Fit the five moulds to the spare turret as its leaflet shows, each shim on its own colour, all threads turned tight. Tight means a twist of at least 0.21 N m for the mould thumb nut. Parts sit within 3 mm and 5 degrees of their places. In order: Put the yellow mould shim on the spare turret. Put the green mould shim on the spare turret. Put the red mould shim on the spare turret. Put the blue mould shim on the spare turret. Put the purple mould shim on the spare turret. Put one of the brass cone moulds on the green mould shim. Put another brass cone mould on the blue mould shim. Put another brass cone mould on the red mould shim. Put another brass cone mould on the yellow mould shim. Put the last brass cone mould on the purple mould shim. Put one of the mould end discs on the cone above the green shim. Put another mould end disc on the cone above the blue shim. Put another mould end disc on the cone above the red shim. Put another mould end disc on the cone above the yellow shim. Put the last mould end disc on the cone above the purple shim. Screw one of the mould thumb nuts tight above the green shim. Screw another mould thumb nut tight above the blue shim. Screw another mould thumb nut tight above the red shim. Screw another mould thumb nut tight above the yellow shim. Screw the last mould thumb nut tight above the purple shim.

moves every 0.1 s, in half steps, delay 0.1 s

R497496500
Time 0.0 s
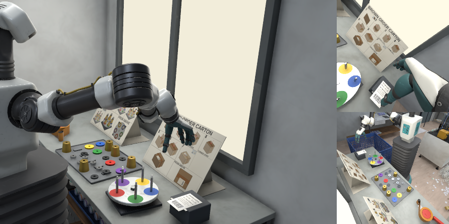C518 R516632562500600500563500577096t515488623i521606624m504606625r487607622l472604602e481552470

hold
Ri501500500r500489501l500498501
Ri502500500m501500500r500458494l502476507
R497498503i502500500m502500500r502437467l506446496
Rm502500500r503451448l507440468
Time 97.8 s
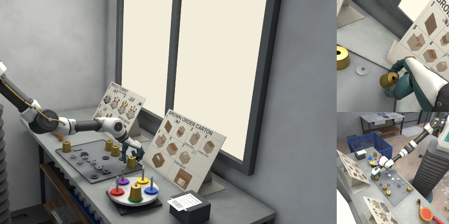C518 R468693651499600500586501551052t515514624i524580626m506580626r490540566l479539559e380629596

R497500500t500505500i500495500m500494500
R496506499
Rt500505500i500495500m500494500
Rt500504500i500494500m500494500
R497496500t500504500i500494500m500494500
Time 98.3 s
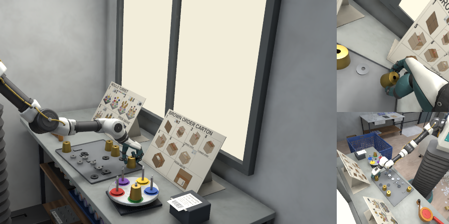C518 R468694651499600500586501551041t515519624i524575626m506574626r490540566l479539559e380629597

Rt500504500i500499500m500500499
Rt500507499i499496499m500497499
Rt502522494i499489497m500490496r500500498l500501498
Rt503533489i498482495m500483494r500500497l500500497
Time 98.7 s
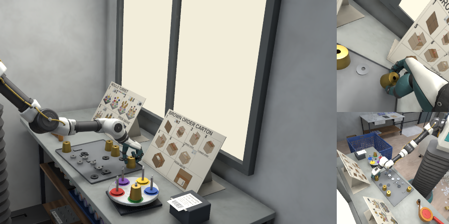C518 R468694651499600500586501551036t515521624i524572626m506571625r490540565l479539559e380629597

Rt504535487i498481494m499482493l501500497
R497486500t504536487i497480494m499481493r500500497l501501498
R499476499r500500497l501501498
R499462499501504499500l500500498
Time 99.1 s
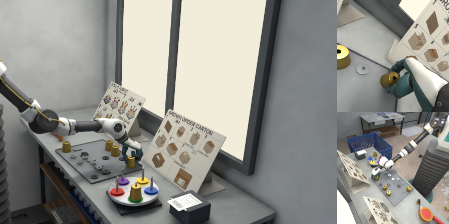C518 R468694651499600499586501551034t515522624i524571625m505570625r490540562l479540556e380629597

R500448500501508499500r500500497l500500498
R497424500501514499500
R497402500500518500500r500501497l500501498
R497386500500524500500
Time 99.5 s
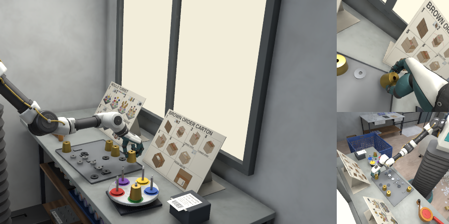C518 R468684651500600500589500545034t515522624i524571625m505570625r491540559l479540553e380630593

R501378493500528500500
R511388467500528500500r499501499l500501499
R523410435500528500500
R535442405500528500500
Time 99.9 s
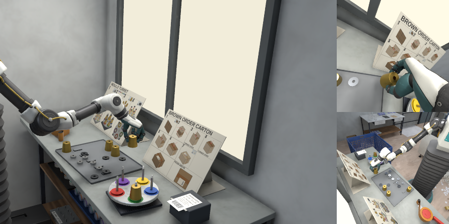C518 R469663647500600500596500528034t515522624i524571625m505570625r490541557l478541552e384628589

R542464390500528500500t503536487r500502499
R542482384500528500500
R542490387499528499500
R542492387499528499500
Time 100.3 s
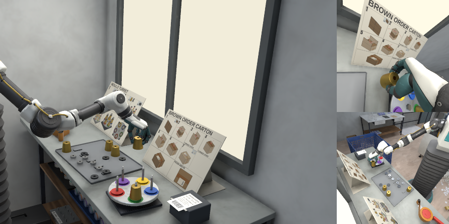C518 R477658626500600500600500509034t515522624i524571625m505570625r490543556l478542551e390621574

R542490387499528499500
R541490386500528500500
R542492384500530500500
R542492384499530499500
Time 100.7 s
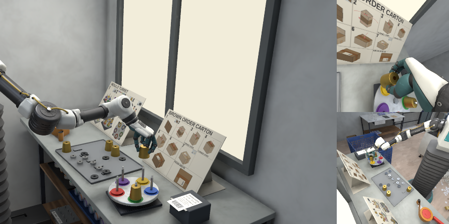C518 R487658601500600500599500488034t515522624i524571625m505570625r490543556l478542551e395609557

R539492387499528499500
R538492392499526499500
R534492402500524500500
R521492438500516500500
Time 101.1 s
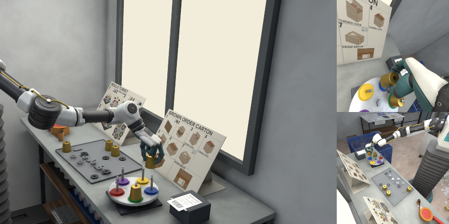C518 R496658580500600500595500470034t514522624i524571625m505570625r490543556l478542551e397602552

R507490474
hold
hold
R493492502
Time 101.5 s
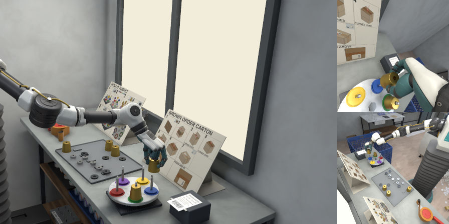C518 R497658577500600500594500467034t514522624i524571625m505570625r490543556l478542551e397601553

hold
R493498496
R488508492
R487514491
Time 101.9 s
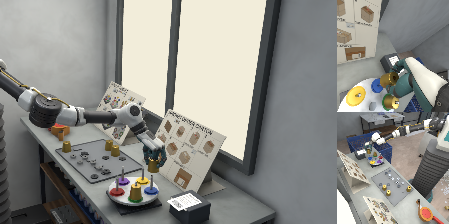C518 R496660576500600500594500467034t514522624i524571625m505570625r490543556l478542551e397602552

R490512493
R493508499
R494506500
R496510502
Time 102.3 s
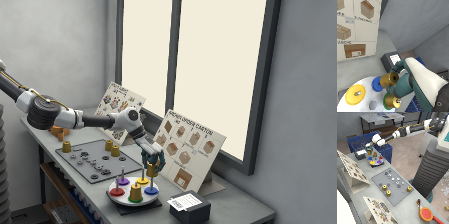C518 R496663575500600500594500467034t514522624i524571625m505570625r490543556l478542551e396603552

R497518500
R494532500
R496544499
R494550500
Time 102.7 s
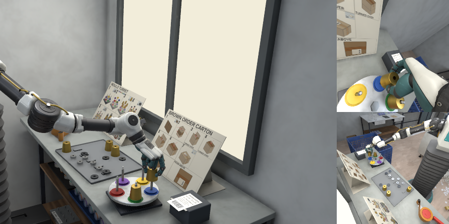C518 R496669575500600500594500467034t514522624i524571625m505570625r490543556l478542551e395607555

R496546502
R494532500
R494520500
R493510502
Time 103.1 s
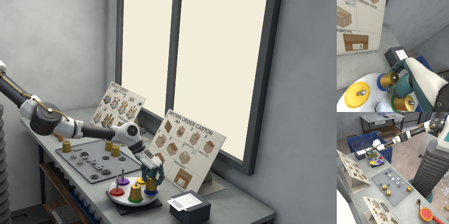C518 R496678575500600500595500467034t514522624i524571625m505570625r490543556l478542551e394613563

hold
hold
hold
R494494500t503528491i498485496m501486495
Rt501510498i499495499m500495499
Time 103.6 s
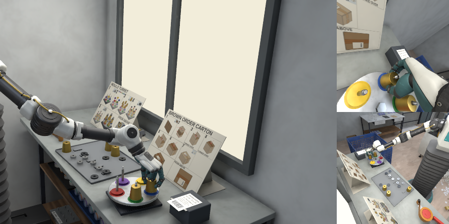C518 R496680575500600500594500467034t514522624i524571625m505570625r490543556l478542551e394614565

Rt500499500i500501500m500501500
Rt500497500i500503500m499503500
Rt500495500i500504500m500504500
Rt501493500i500507500m501507500r500498504l500499501
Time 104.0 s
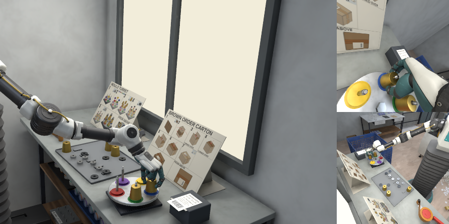C518 R496680575500600500595500467039t514520624i524574625m505573626r490543556l478542551e394614565

Rt501495500i500504500m501505499l500498505
Rt501499500i500501500m501502499r500498507l500499504
Rr500500504
Rr500500504l500500502
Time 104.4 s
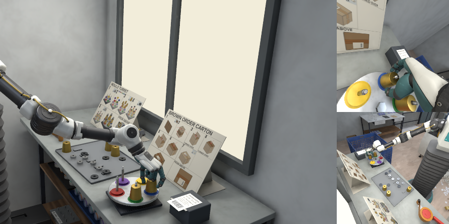C518 R496680575500600500594500467049t515515624i524579625m506578625r490541562l478540555e394614565

R496490499
R496474499r500500502
R496452502r500500502l501500502
R491430510500492500500
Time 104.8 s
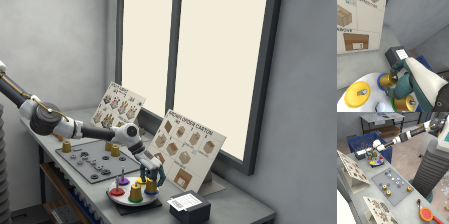C518 R496677575500600500594500467048t515515624i524578625m506578625r490541565l478540557e394614564

R482422526500482500500r500499501
R467434554500470500500l500499501
R455458580500462500500
R447476595500458500500
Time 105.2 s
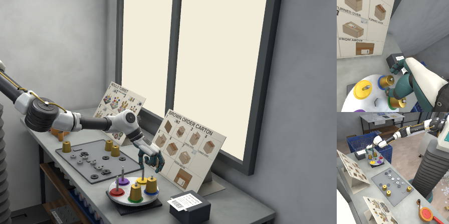C518 R491665585501600500599499484048t515515624i524578625m506578625r490540566l479539559e395603549

R448484596501456501500
R450488598501456501500
R451492596501456501500
R451494593500460500500
